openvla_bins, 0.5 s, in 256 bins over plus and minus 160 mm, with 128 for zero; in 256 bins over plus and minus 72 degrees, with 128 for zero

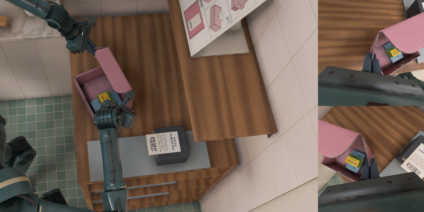R -115 13 1351, 18 -12 98, 89 45 -10, 2. L -231 -198 1429, 48 43 76, -17 90 -41, 2. Base. Camera 2156, 11 -40 -91

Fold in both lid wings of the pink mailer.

113 117 132 125 148 172 3 129 145 121 132 110 83 0 128 128 128
